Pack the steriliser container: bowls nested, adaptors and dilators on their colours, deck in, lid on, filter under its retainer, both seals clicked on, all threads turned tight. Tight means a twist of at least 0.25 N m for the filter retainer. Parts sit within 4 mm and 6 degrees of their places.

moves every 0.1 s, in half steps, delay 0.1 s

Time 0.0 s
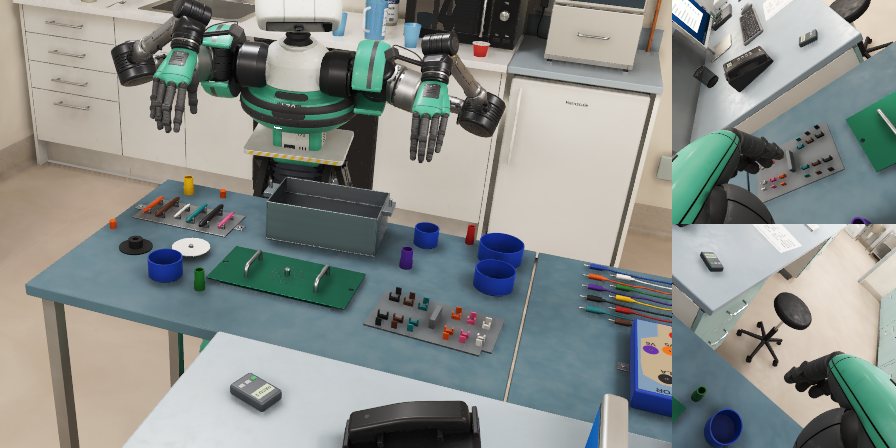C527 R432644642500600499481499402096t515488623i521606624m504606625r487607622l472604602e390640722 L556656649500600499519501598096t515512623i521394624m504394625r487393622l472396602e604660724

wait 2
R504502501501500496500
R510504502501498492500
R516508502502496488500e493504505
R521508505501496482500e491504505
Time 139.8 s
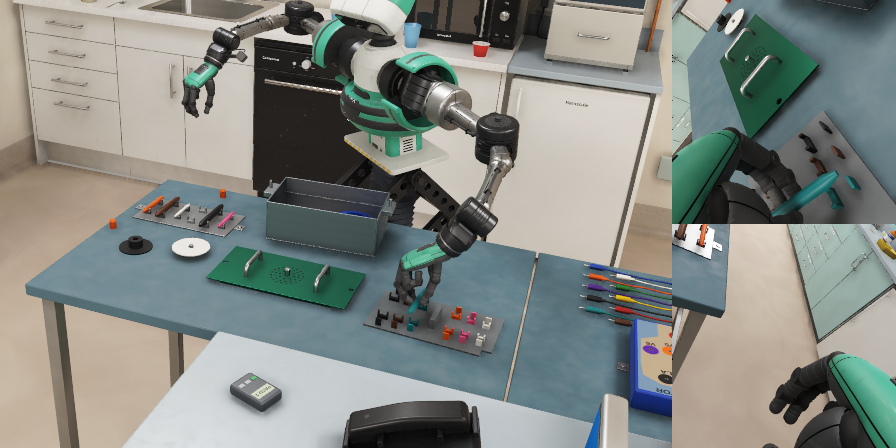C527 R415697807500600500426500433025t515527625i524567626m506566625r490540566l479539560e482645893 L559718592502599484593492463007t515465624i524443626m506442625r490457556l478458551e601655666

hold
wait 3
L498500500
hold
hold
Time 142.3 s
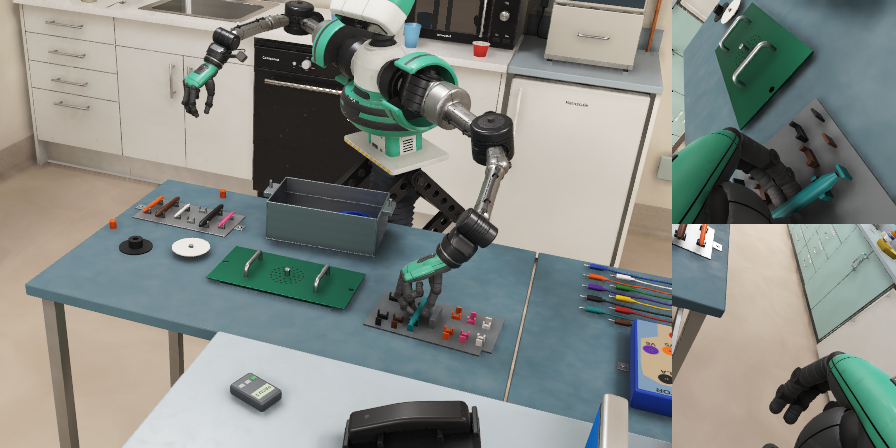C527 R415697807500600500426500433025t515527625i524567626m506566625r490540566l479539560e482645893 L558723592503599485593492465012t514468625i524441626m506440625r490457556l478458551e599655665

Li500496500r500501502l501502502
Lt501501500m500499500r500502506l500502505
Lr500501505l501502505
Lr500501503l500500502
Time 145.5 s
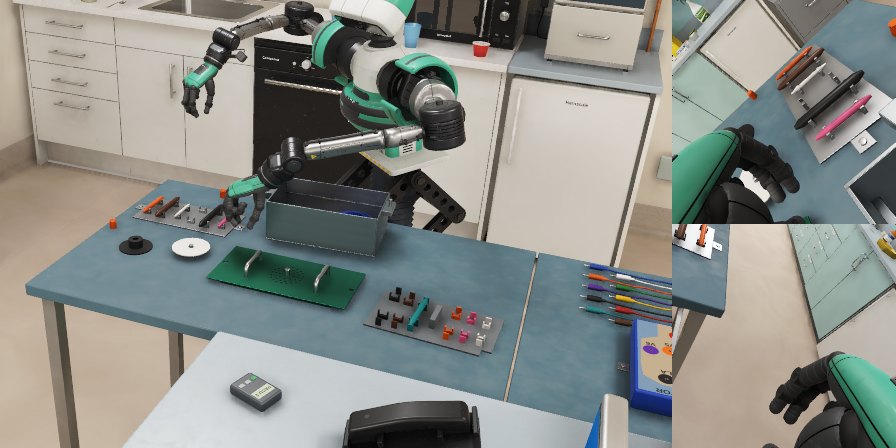C527 R415697807500600500426500433025t515527625i524567626m506566625r490540566l479539560e482645893 L458712662491600498594508467018t515470625i524437626m506437625r490460566l479461559e563645658

L412500561503498505500e417488513
L412500561503498505500e416486519
L414500562e415490525
L414502562501500504500e416500530
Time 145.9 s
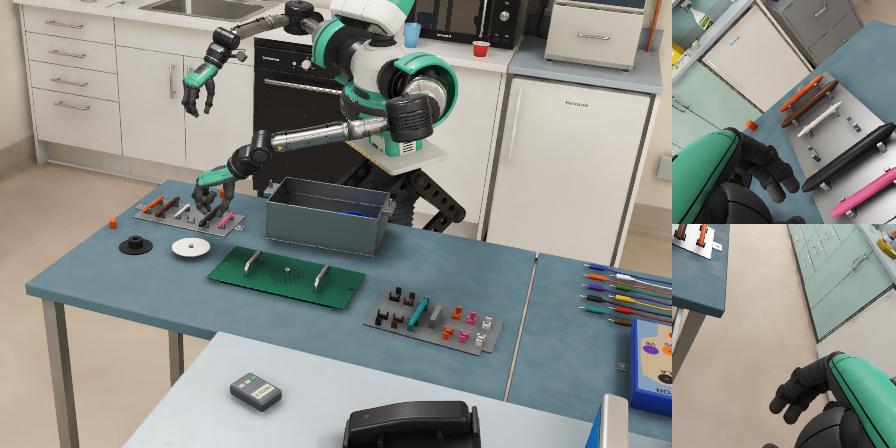C527 R415697807500600500426500433025t515527625i524567626m506566625r490540566l479539560e482645893 L439713675488599501594511467018t515470625i524437626m506437625r490460566l479461559e544643662

L412498559503500507500e420504534
L414502560503500505500e421508540
L414500562503498505500e420512546
L414500562503498505500e421518553
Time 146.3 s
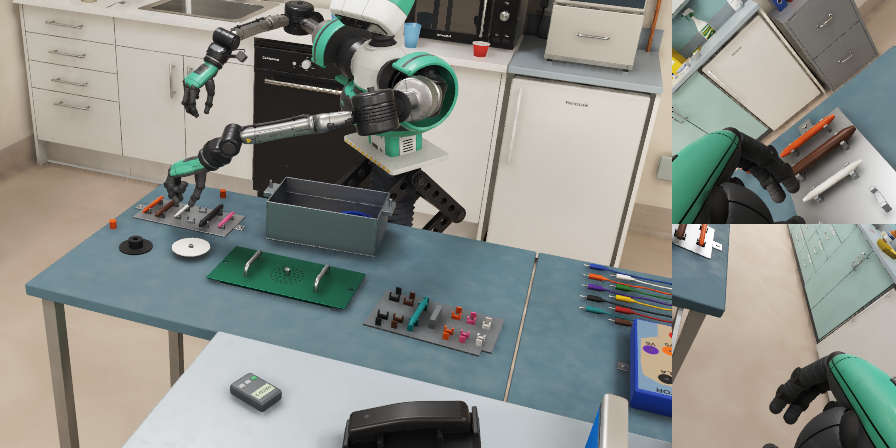C527 R415697807500600500426500433025t515527625i524567626m506566625r490540566l479539560e482645893 L420713689486599504594514468018t515470625i524437626m506437625r490460566l479461559e527645671

L420500556e427522555
L430502548501500504500e439524553
L455516531e460524538
L478526513502500502500e476522523
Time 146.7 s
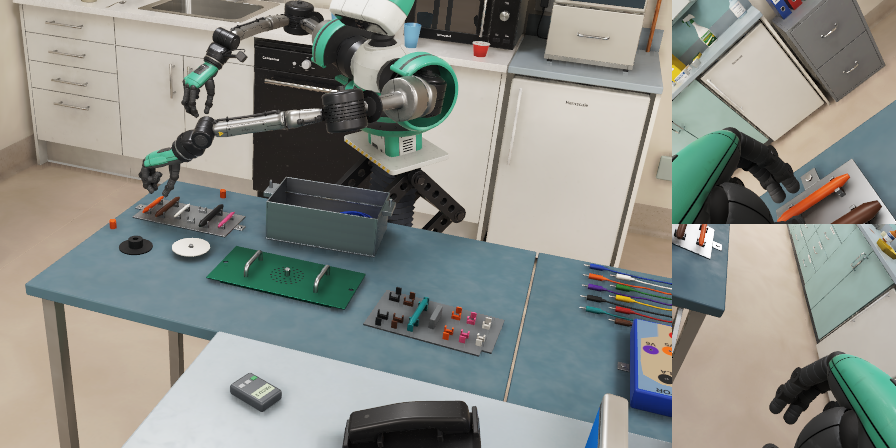C527 R415697808500600500426500433025t515527625i524567626m506566625r490540566l479539560e482645893 L404713700484599505593517468018t515470625i524437626m506437625r490460566l479461559e514650681

L494518501e493514507
hold
L502500498
hold
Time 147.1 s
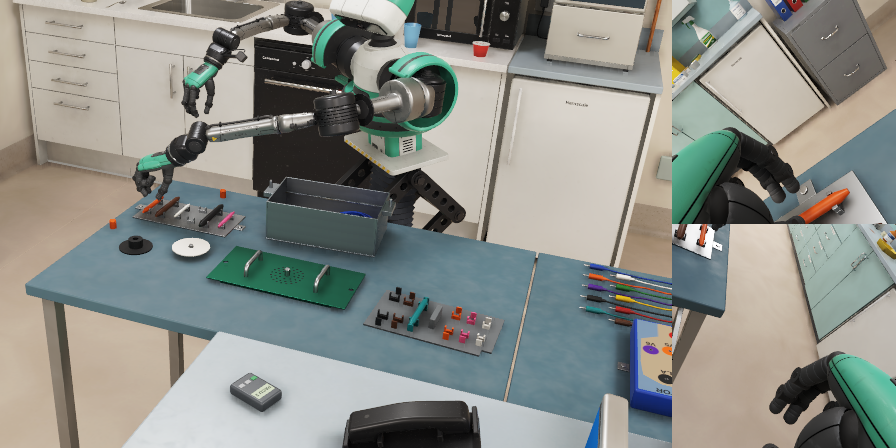C527 R415697807500600500426500433025t515527625i524567626m506566625r490540566l479539560e482645893 L402717701483598506593518468018t515470625i524437626m506437625r490460566l479461559e513652682

L500502500t500501500i500499500m500498501
L500514500
L500526498m500499500
L500530498498498500500
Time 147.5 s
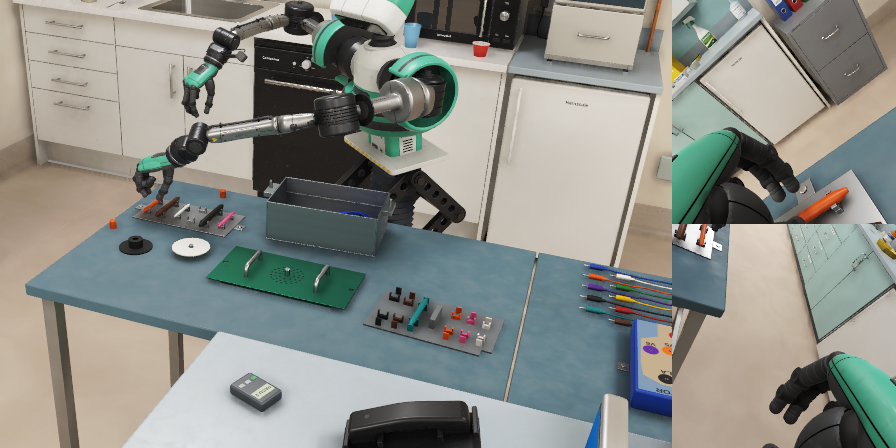C527 R415697807500600500426500433025t515527625i524567626m506566625r490540566l479539560e482645893 L402719701483598506593518469020t515471625i524436626m506435626r490460566l479461559e512654683

L500526500
L502516500
hold
L500498500500500502500
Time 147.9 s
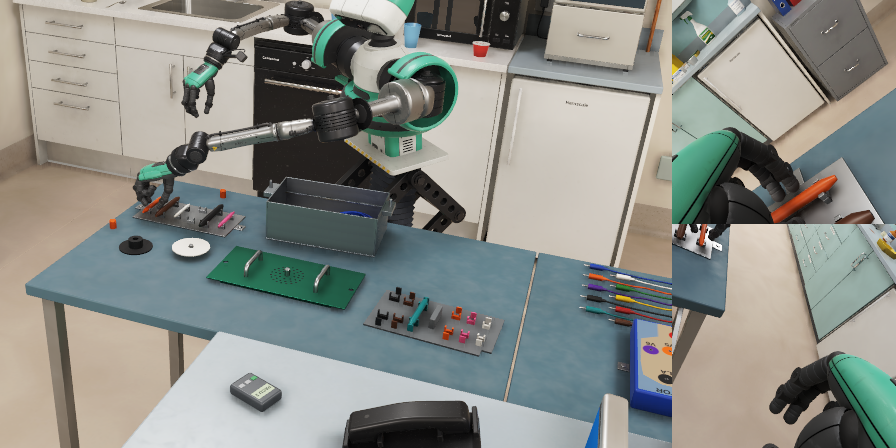C527 R415697807500600500426500433025t515527625i524567626m506566625r490540566l479539560e482645893 L402724701484599505594517469020t515471625i524436626m506436625r490460566l479461559e512655683

L500498500
hold
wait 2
Lt500494500i500506500m500505500
hold
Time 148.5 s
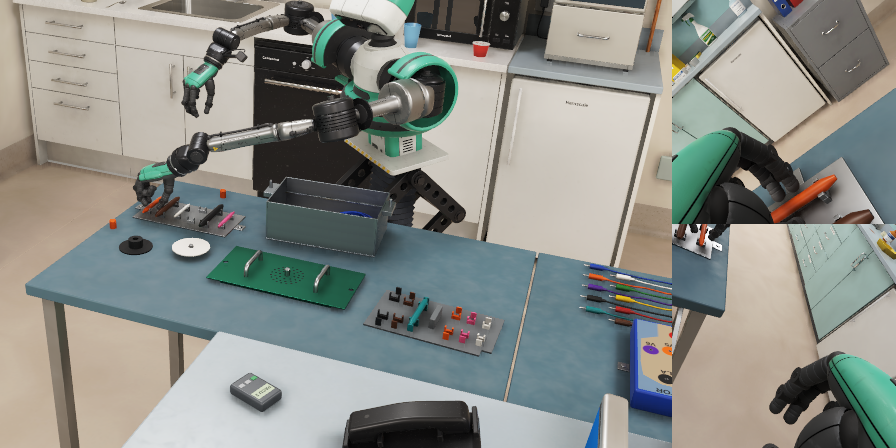C527 R415697807500600500426500433025t515527625i524567626m506566625r490540566l479539560e482645893 L402723701483598505593518469020t515471625i524436626m506436625r490460566l479461559e512655683

Lt500494500i500506500m500505500
Lt500495500i500506500m500505500
Lm500505500
Lt500497499i499503499m500501499
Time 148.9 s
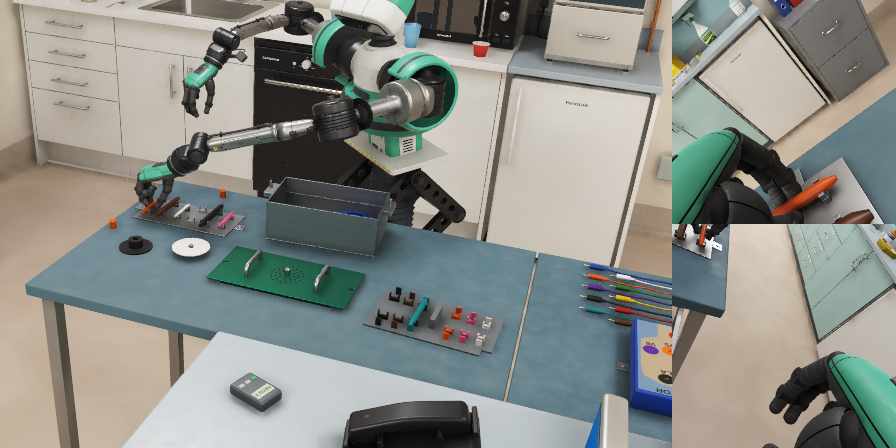C527 R415697807500600500426500433025t515527625i524567626m506566625r490540566l479539560e482645893 L402723701483598505593518469008t515465625i525442626m506442626r490460566l479461559e512655683

Lt501492497i498504498m500502498r500500499
Lt501488495i498506497m500504497r500500497l500500497
Lt501487496
Lr500500497
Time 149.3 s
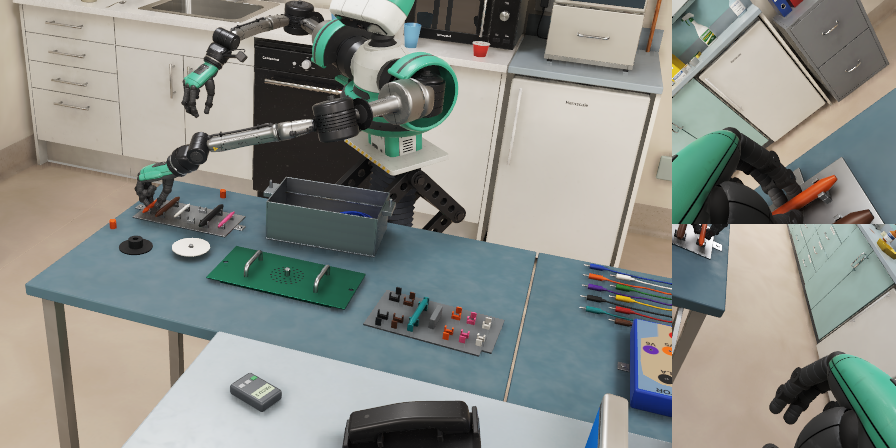C527 R415697807500600500426500433025t515527625i524567626m506566625r490540566l479539560e482645893 L402723701483598505593518469006t515464624i524443626m507442625r490460564l479461557e512655683

L500486500r500500497l501499498
L500466500i499507498m499505498r500500497l501499498
L509446493500496500500
L527436482500486498500r500500497l500500498e526432476
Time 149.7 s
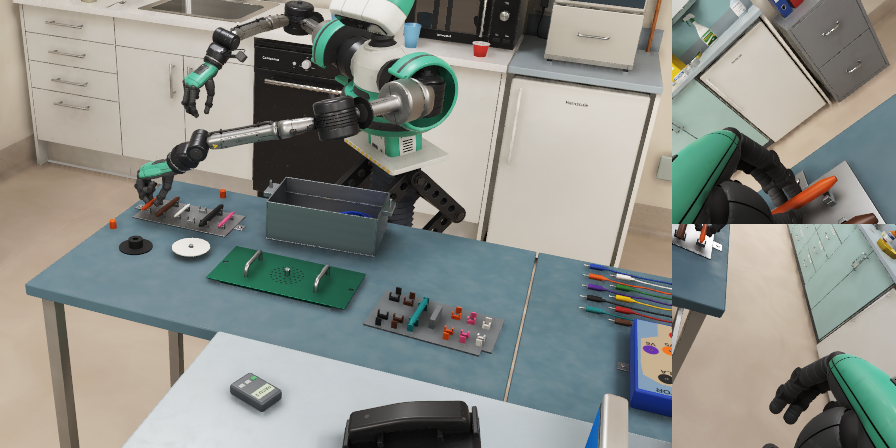C527 R415697807500600500426500433025t515527625i524567626m506566625r490540566l479539560e482645893 L402719701483598505593518469006t515464624i524443626m506442625r490460560l479460555e514651681

L545448469500476498500e539414472
L561474457500468498500l500500498e547414473
L570496450501464496500r499499498l500499498e548426477
L573500449503462496500e552442478
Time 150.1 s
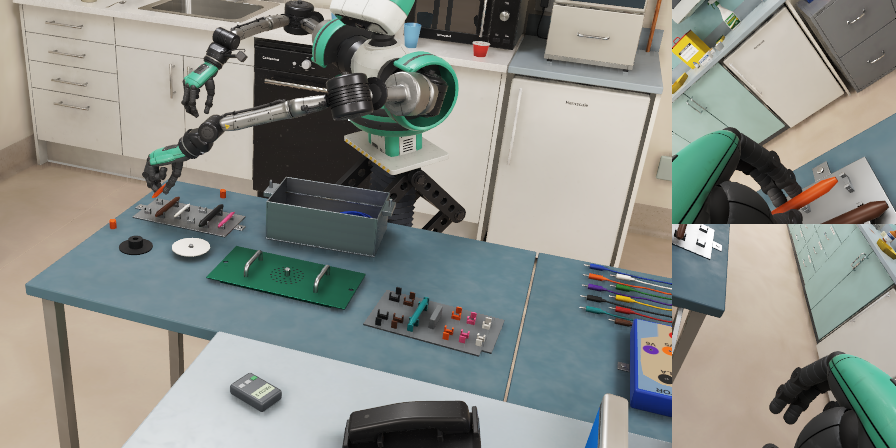C527 R415697807500600500426500433025t515527625i524567626m506566625r490540566l479539560e482645893 L413711693483599502598517487006t514464624i524443626m506442625r491460558l479460552e523634676

L570498450503462496500e555470470
L572502452501462496500r500498499l500499499e565502457
L570498452501462496500e570524452
L572498450501462496500e572534454
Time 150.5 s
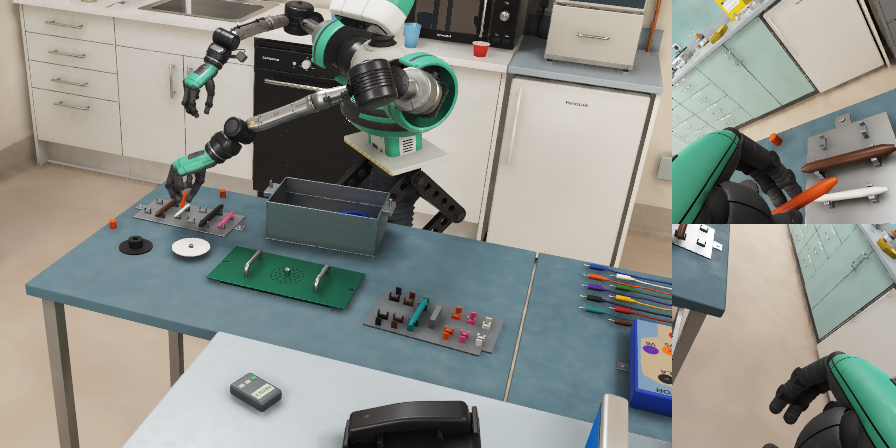C527 R415697807500600500426500433025t515527625i524567626m506566625r490540566l479539560e482645893 L428711683486599499598514514006t514464624i524443626m506442625r490458556l478458551e537632667

L572500450501462496500e569536460
L572500450501462496500
L572500450503462496500e560520477
L572500452503464496500e562526481
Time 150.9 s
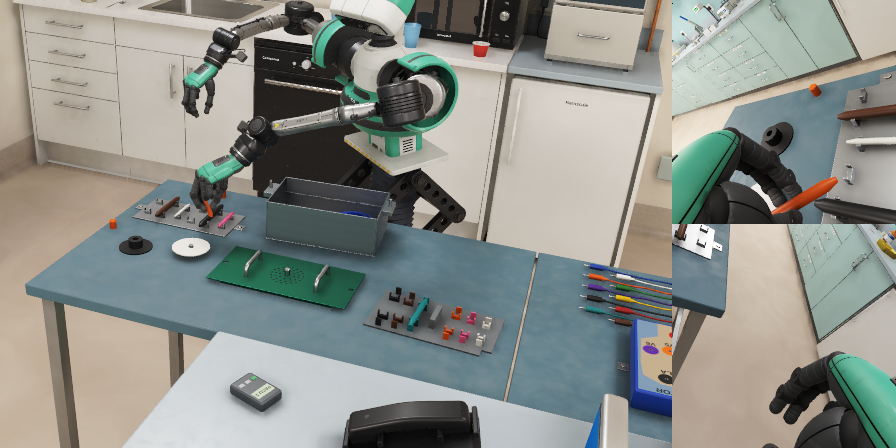C527 R415697807500600500426500433025t515527625i524567626m506566625r490540566l479539560e482645893 L444711673488599496591512541006t514464624i524443626m506442625r490458556l478458551e552638661

L572500452501464496500
L572500450501462496500
L572498450501462496500
L572500450501464494500
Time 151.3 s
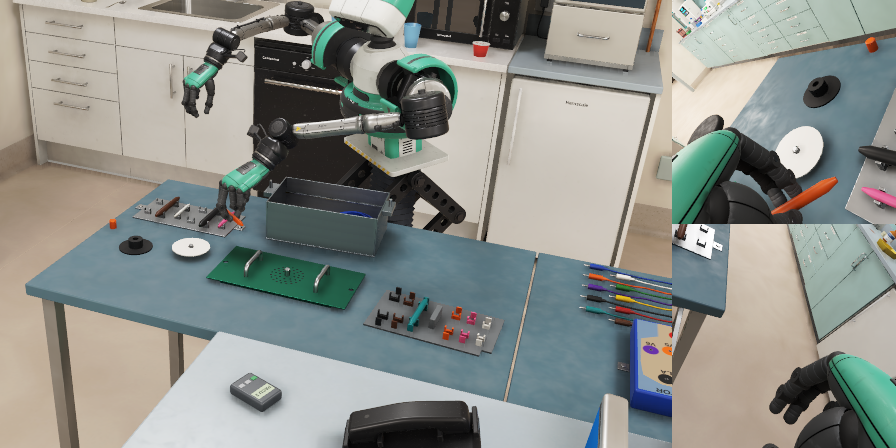C527 R415697807500600500426500433025t515527625i524567626m506566625r490540566l479539560e482645893 L459711662491599495576510564006t514464624i524443626m506442625r490458556l478458551e564642658

L572500452503464494500e547508499
L572500452503462496500e547504499
L572500450501462496500
L572502450501464496500
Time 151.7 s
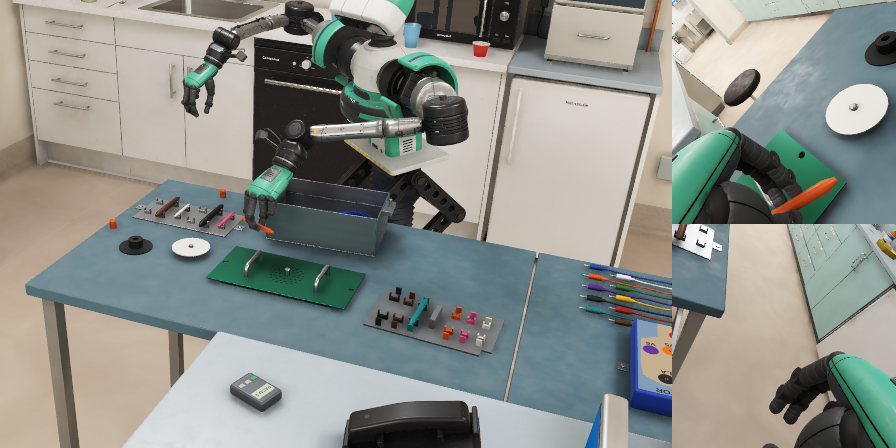C527 R415697807500600500426500433025t515527625i524567626m506566625r490540566l479539560e482645893 L475710652495600494556508582006t514464624i524443626m506442625r490458556l478458551e575644658

L572500452503464496500
L572500452502462498500
L572500452502464498500
L572500450502464498500
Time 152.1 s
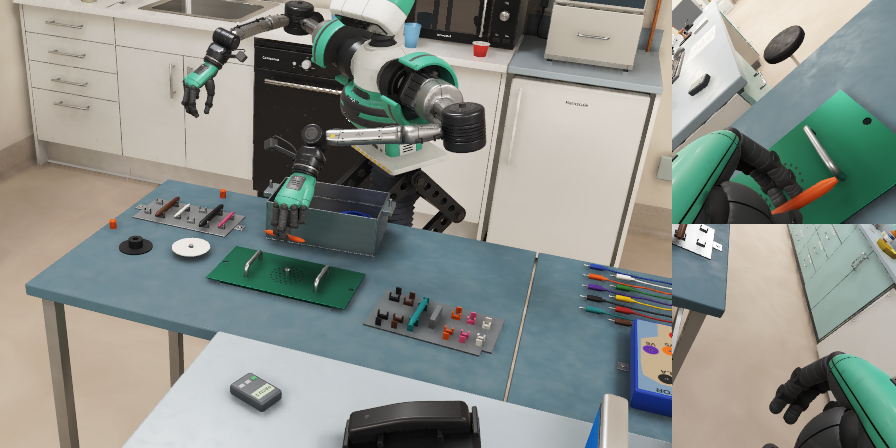C527 R415697807500600500426500433025t515527625i524567626m506566625r490540566l479539560e482645893 L490711642498600495532506595006t514464624i524443626m506442625r490458556l478458551e585649660

L574500451502464498500
L574500453502462498500
L572500452502462500500
L572500452504464501500
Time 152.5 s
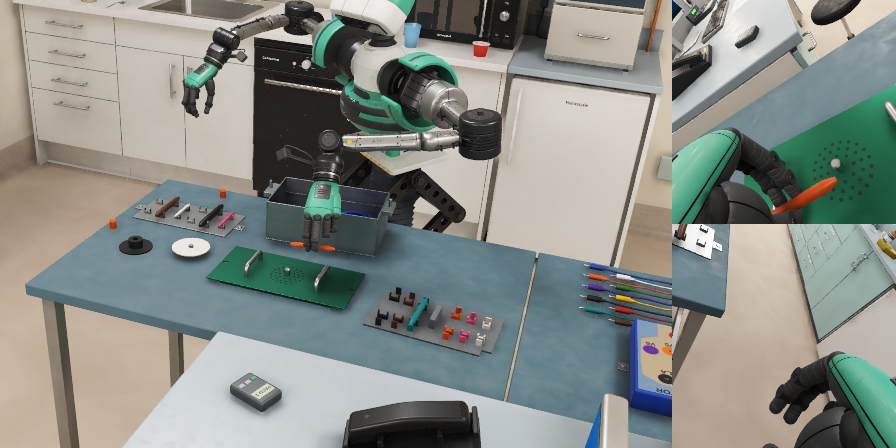C527 R415697807500600500426500433025t515527625i524567626m506566625r490540566l479539560e482645893 L506711631499600496505504600006t514464624i524443626m506442625r490458556l478458551e594653662

L572500452504464501500
L572498452502464500500
L572500452502464500500
L572500452502462500500
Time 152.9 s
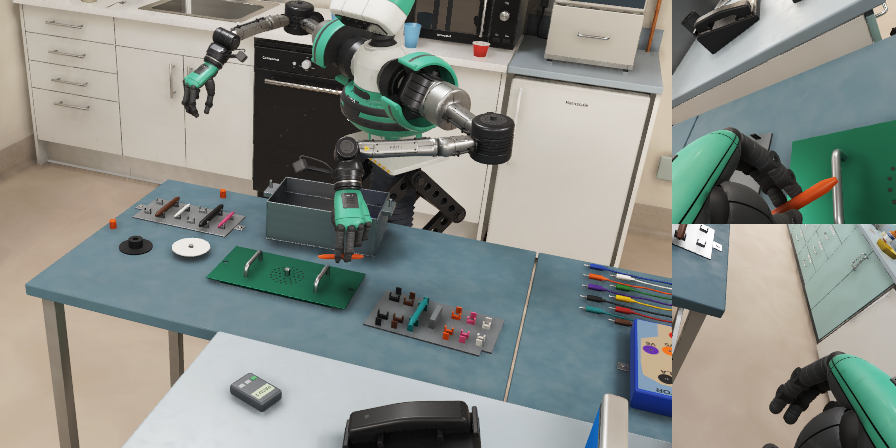C527 R415697807500600500426500433025t515527625i524567626m506566625r490540566l479539560e482645893 L522710621499600498479501598006t514464624i524443626m506442625r490458556l478458551e601656666

L572500452502462500500
L572500452504464501500
L572498452504464501500
L572500452502464500500
